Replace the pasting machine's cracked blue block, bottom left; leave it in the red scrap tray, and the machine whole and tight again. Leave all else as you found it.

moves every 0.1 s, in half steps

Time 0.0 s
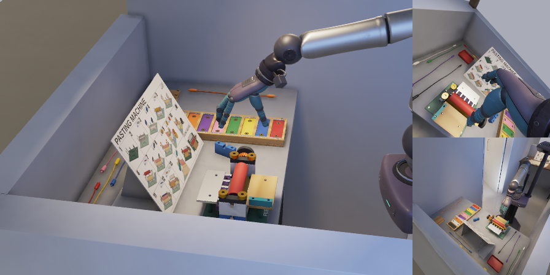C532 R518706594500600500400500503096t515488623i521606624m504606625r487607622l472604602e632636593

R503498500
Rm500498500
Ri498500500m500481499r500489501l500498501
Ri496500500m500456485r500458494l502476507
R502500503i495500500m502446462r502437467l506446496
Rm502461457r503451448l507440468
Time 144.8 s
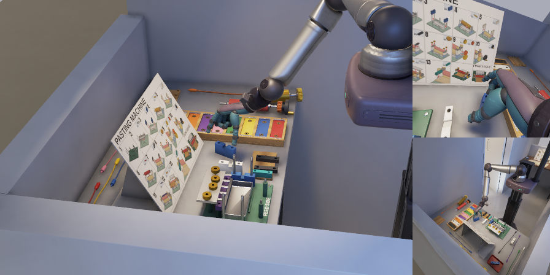C532 R504761666470592475421491561062t515494624i515599625m506543574r490540566l478539559e598651685

hold
R508502512
R502498499
hold
hold
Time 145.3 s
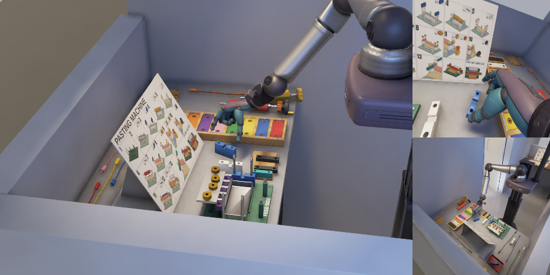C532 R508763673472592474419492558062t515494624i515599625m506543574r490540566l478539559e603653685

hold
hold
R500498496
hold
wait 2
R501528493
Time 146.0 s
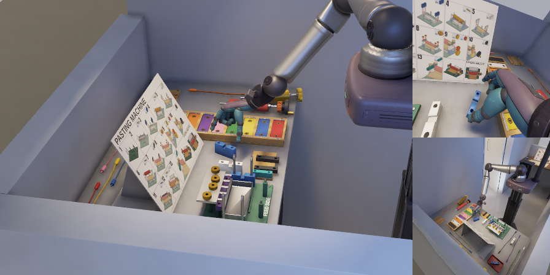C532 R507763673472592474419492558062t515494624i515599625m506543574r490540566l478539559e603653685

R500558491
R500572491
R501564493
R503540496
hold
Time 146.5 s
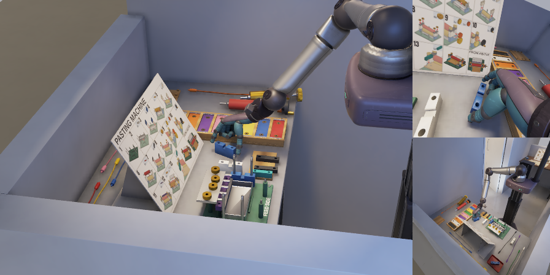C532 R507776672472592474419492558062t515494624i515599625m506543574r490540566l478539559e603665683

R502504499502500499500
hold
hold
hold
Rt500512500i500488500
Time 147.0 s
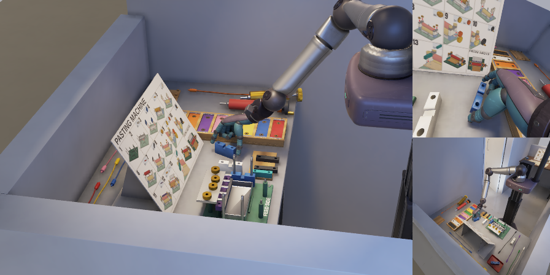C532 R507776672472592474419492558061t515495624i515599625m506543574r490540566l478539559e602665683

Rt500508502i500492502m500500499r500500499
Rt500503500i500498500m500500499
Rt500501500i500499500
Rt501515500i501485500m500500498r500501498l501500499
Rt501527498i501473498m500500497r500500497l501500497
Rt501532497i502469497m500500497r500500497
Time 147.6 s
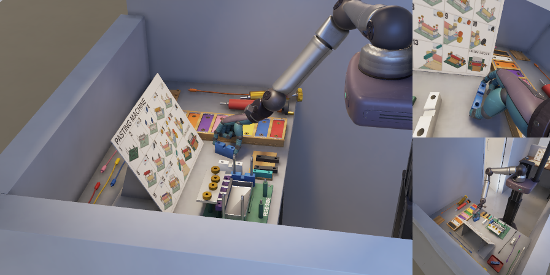C532 R507776672472592474419492558047t515504625i515589626m506544571r490540563l479539557e602665683

Rm500500497r500500497l501500497
R502480499t501532496i502469496m500500497r500500497
R502446499t502532496i502469496m500500497r500500497l500500498
R502410495501498502500m500500497r500500497l500500498
R501386484501494502500
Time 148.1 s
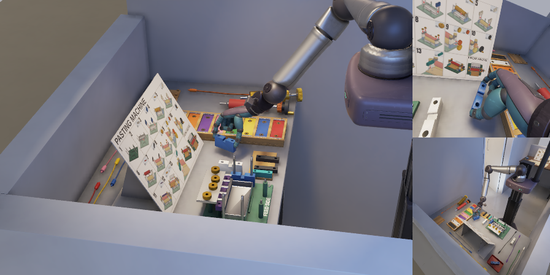C532 R507767672472592474419491558047t515504625i515589626m506544566r490540559l479539554e602658684

R504386460500490500500m500500497r500501498l500501498e494390510
R505404426500488500500
R506426396500486500500
R507442377500484500500m500501498r499501499l500501499
R507448373500482500500
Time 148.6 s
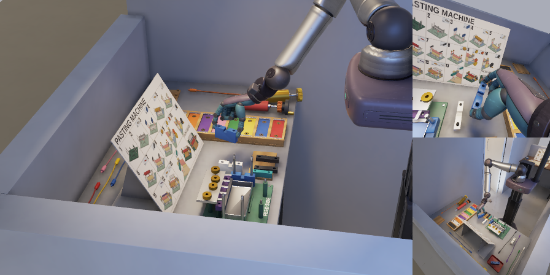C532 R508749654474592472414491550047t515504625i515589626m506544563r490541557l478541552e598639685

R508452370499482498500
R508452370499482498500r500501499l500501499
R508452370500482500500e444468481
R508452370498484501500
R508452370498484501500
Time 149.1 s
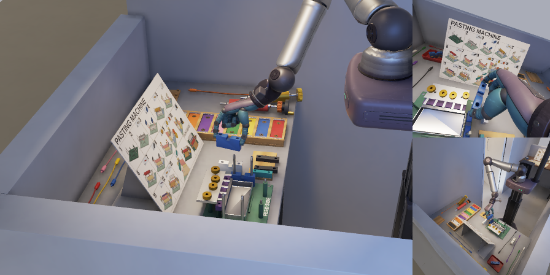C532 R509739627478592469408491539047t515504625i515589626m506545563r490542556l478542551e586630682

R508452370500484500500
R508452370500482500500e424474465
R508452370500482500500e421478459
R508452370500482500500e422482457
R509464372500484500500e415492451
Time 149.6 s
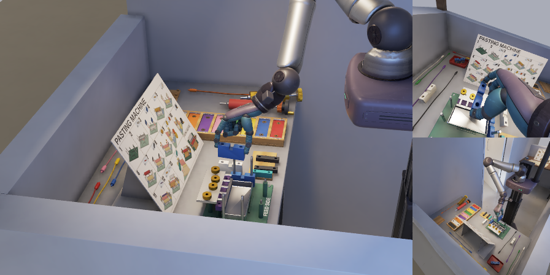C532 R510729600482592466404491527047t515504625i515589626m506545563r490542556l478542551e570625674

R507484377500484500500e411510449
R507524402500486500500e423548458
R505572439e444588477
R505586475e472598494
R504562494e488568499
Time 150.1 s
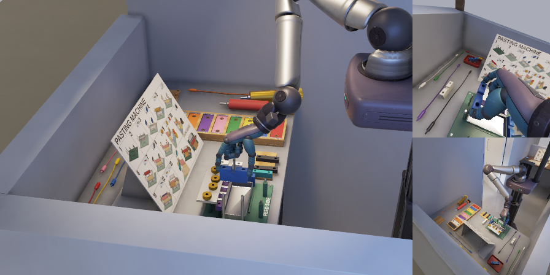C532 R511738584485593465402492520047t515504625i515589626m506545563r490542556l478542551e555636667

Re497532499
hold
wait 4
R503498501
hold
hold
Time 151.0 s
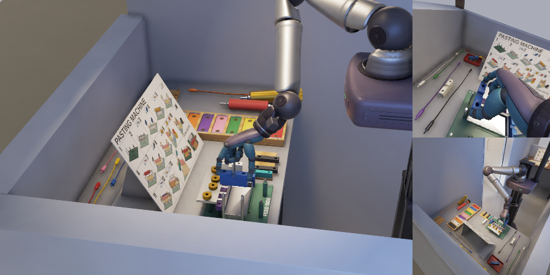C532 R511740584485593465402491520047t515504625i515589626m506545563r490542556l478542551e555640667

R498504483
R494510465502500499500t501532496r500501500
R494516465
R497516477
R501516493
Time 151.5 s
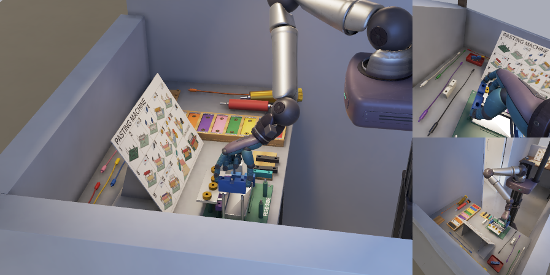C532 R510743580485593466402492520047t515504625i515589626m506545563r490543556l478542551e550643663

R504514498
R503516501
R503520501
R503528501
R502530499
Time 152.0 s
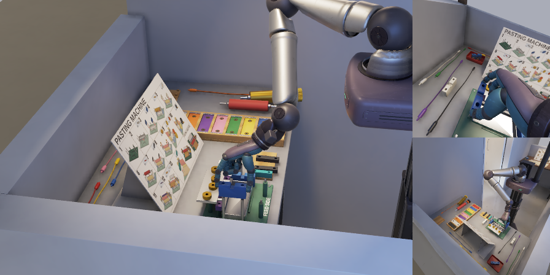C532 R510748580485593466402492520047t515504625i515589626m506545563r490543556l478542551e550647662

R502522499
hold
hold
hold
hold
R503522501
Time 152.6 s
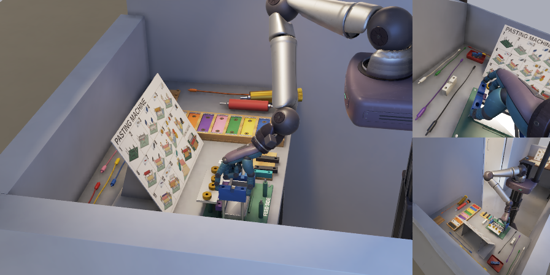C532 R510750580485593466402492520047t514504625i515589626m506545563r490543556l478542551e550649662

R503546501e506548499
R503568501
R501576502
R501578502
R503578501
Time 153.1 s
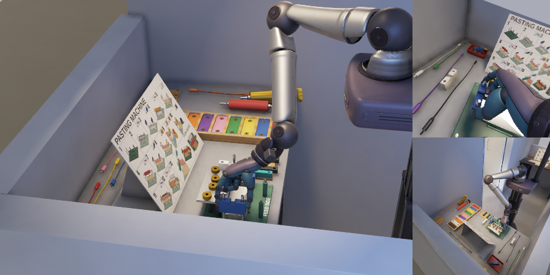C532 R510763580485593466402492520047t515504625i515589626m506545563r490543556l478542551e550661661

R503568501
R503554501
R503532501
hold
hold
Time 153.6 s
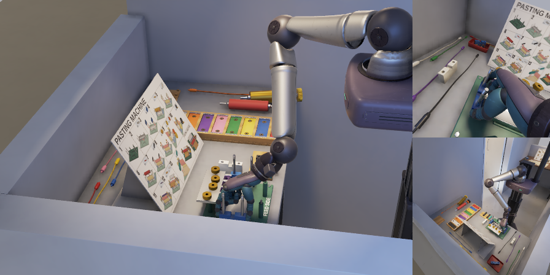C532 R510773580485593466402492520047t515504625i515589626m506545563r490543556l478542551e551669659

hold
Rt501523499i502477499
R504498500t500508500i500492500
R504496500t500499500i500501500
R504488500t500497500i500503500
R502450499t500495500i500504500e503468514
R502406499t500493500i500507500m500499505r500499502l500498504e500432522
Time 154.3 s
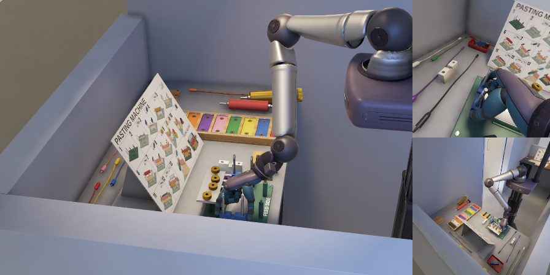C532 R511771580485593466402492520053t515500624i515593626m506545563r490543556l478542551e551667659

R503372501t500495500i500505500m500498507r500498506l500499503
R505366509501504502500m500499509r500499504l501498505
R514392540503512501500m500500506l501500503
R523428576505520502500m500501504r500500502l500500503
R531466610507526501500l500500502e563452553
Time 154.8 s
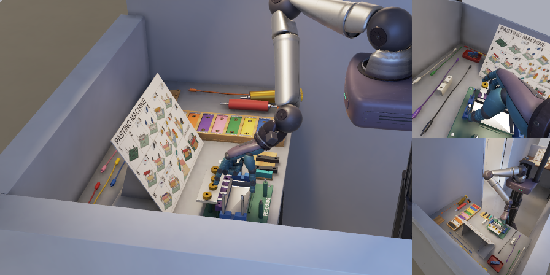C532 R512748585483593468404491525060t515495624i515598626m506543573r490541561l478540557e553647665

R535492626509528500500r500500502e575470559
R536506632509528500500m500500501r500500502l501500501e582480555
R536512632508528498500r500500502l501500501e581478549
R536514634508528498500r500500502l500500501e580476543
R536514634508528498500e579478536
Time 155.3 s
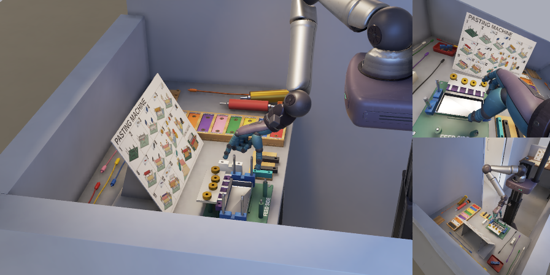C532 R519748613478595478411489544060t515495624i515598626m506544574r490541565l479540559e570642676

R536514632508528498500r500499501l500499501e574474532
R536514632508528498500r500499501e572476526
R536514632508528498500e569480521
R536512634510528497500e565476518
R535512635510528497500
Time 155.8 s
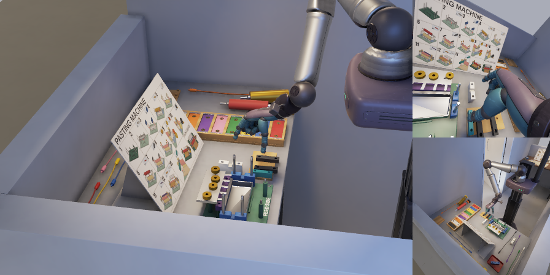C532 R526751642476596488421487560060t515495624i515598626m506544574r490540566l478539560e585636682

R536514632508528498500
R534514633508530498500
R534514633507530496500e544484507
R533512631509530495500e537484506
R533512631508528494500e533490503
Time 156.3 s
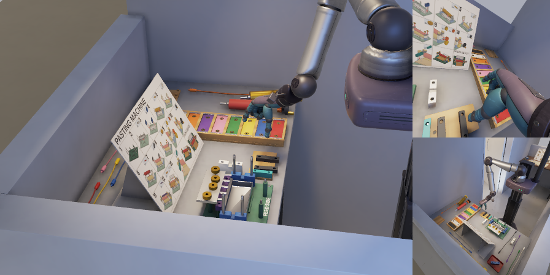C532 R533754670476597499435485575060t515495624i515598626m506544574r490540566l478539560e595633684

R534512633509528495500e526492503
R534514633506528495500e519494502
R534512633506528495500e512496501
R533512631506530495500e507500501
R533512631506530495500
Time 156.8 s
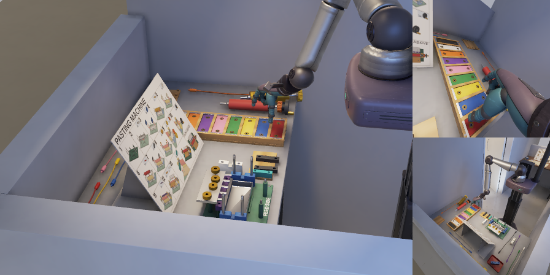C532 R539757696480598507450484585060t515495624i515598626m506544574r490540566l478539560e600631684

R533512631506528495500
R533512631508528494500
R533512631508528494500
R531512632506528495500e478524500
R531510632505530493500e475526499
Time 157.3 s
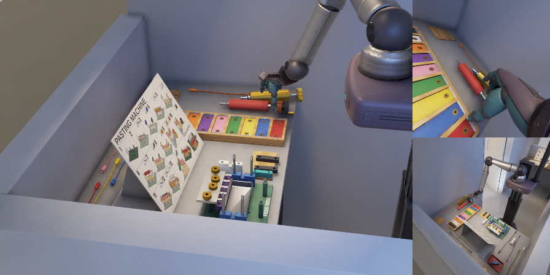C532 R547761728487598515469482593060t515495624i515598626m506544574r490540566l478539560e597634684

R531512632505530493500e465534497
R533512631505528493500
R532518630505528493500
R530518621505526493500
R518514585504520494500
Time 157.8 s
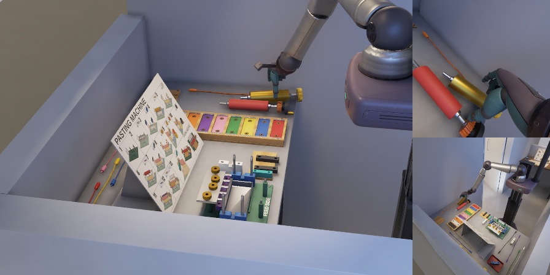C532 R554765756496598519488480597060t515495624i515598626m506544574r490540566l478539560e588643683

hold
R502500513502504499500
hold
R504498498
hold
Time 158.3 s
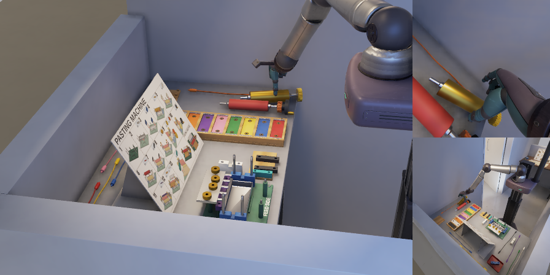C532 R555765762498598520493480598060t515495624i515598626m506544574r490540566l478539560e584647682

hold
R500524496t500512500i500489500
R501550493
R500564491t500510499i500491499
R501556493502502499500t500501500i500500499
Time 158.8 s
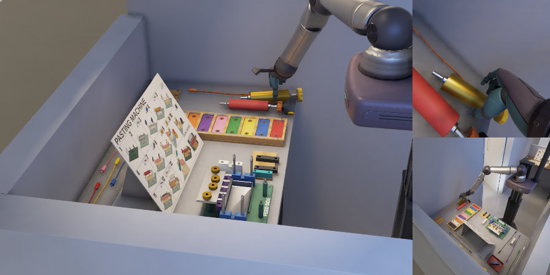C532 R555773761498598520493480598042t515508624i515586625m506544574r490540566l478539560e584653681

R500534496t501513500i501488500m500500498r500500498l500501498
R501516497t500505500i500495500m500500499r499500500l501500500
Rt501516499i501484499m500500498r500500498l501500498
Rt499496500i499503500m500500501r500500501l500500501
Ri499505500l500500501
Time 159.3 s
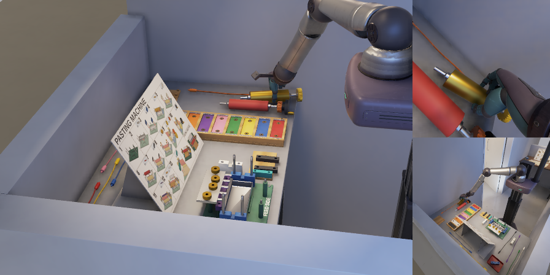C532 R555777761499598521493479598031t515515625i515579626m506544573r490540565l479539559e583658680

Rt499493500i499507500
Rt500497500i500503500
hold
R502498495i500499500
Rt500501500i500499500
hold
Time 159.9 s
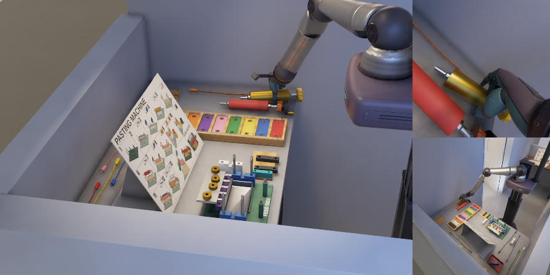C532 R555777761499598521493479598038t515510625i515583625m506544574r490540566l479539560e583658681

hold
Rt500505500i500494500
Rt500511500i500488500
Rt500511500i500488500
R501498497t500510500i500501500
Rt501507498i502489498l500500499
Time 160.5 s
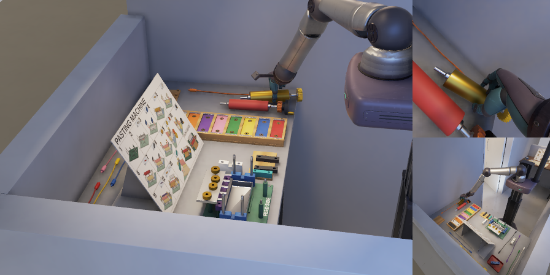C532 R555776761499598521493479598028t515518625i514578626m506544574r490540566l479539560e583658681

Rt502525493i504469491m500500497r500500497l500500498
Rt504539484i507453481l501500497
Rt505545481i507453479m500500497r500500497
R501492497t505547480i508452478m500500497r500500497l501501497
R501462497m500500497r500500497e509464509
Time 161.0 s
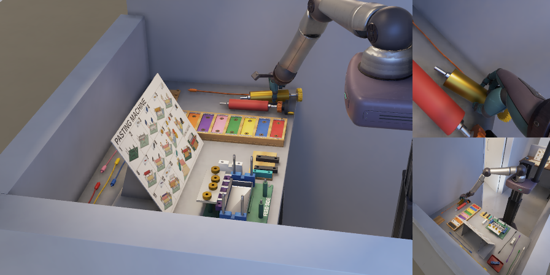C532 R555777761499598521493479598024t515521624i515577625m506544570r490540562l479539556e583658681

R500426496500498500500t505544481m500500497r500500497l500500498
R497394481501492502500m500500497r500501497l500500498
R492386453501482502500
R486412415499476503500m500500497r500501498l500501498
R476440387499470503500e548420507
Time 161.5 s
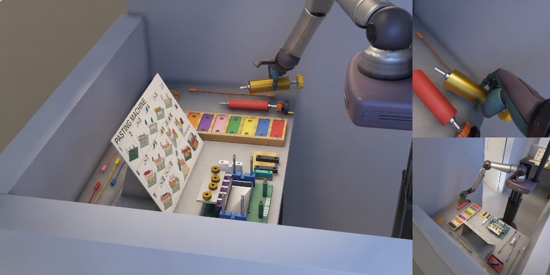C532 R554760754497598521486479597024t515521624i515577625m506544566r490541558l479540553e588638683

R472464369499468503500m500501498r500501498e545444504
R467472364499468503500m500501498l500501499e537458502
R466474362499468503500
R469478363499468503500r499501499l500501499
R471476362499468503500
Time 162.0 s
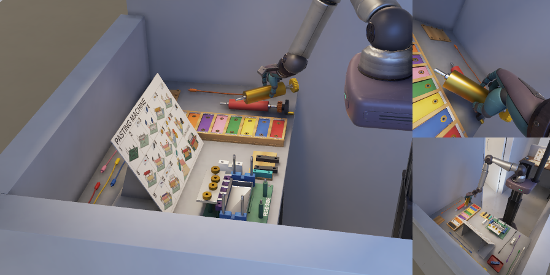C532 R547754727491598519465479591025t515521624i515577625m506545563r490542556l478542551e595627683

R471478362499468503500e510480497
R471476362499468503500
R471478362498468501500
R471476362498468501500
R471478362498468501500e478496493
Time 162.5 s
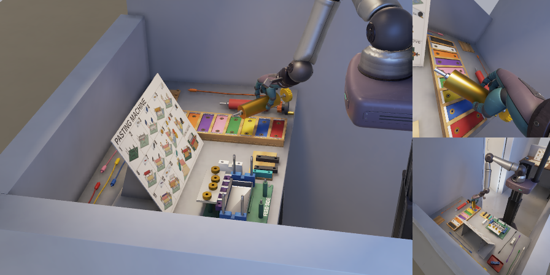C532 R540750698487598516445479581025t515521624i515577625m506545563r490542556l478542551e594623682

R471478362499468503500
R472478364497468504500
R472476364497468504500
R471476362498468501500e461504490
R471476362498468501500e455510487
